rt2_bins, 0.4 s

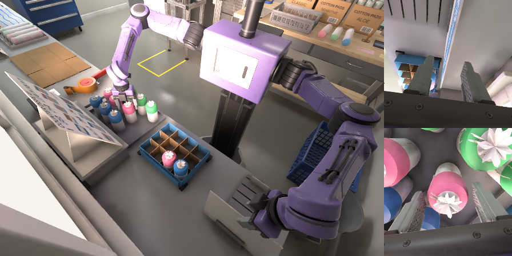R 437 -395 111, 0 0 -100, -66 75 0, 75. L 610 328 271, -2 -32 -95, 100 -6 0, 45. Base. Camera 829 268 808, -53 -35 -77, -59 81 5

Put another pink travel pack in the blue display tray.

0 128 128 119 128 128 128 51 128 128 128 128 128 128 134 128 128 128
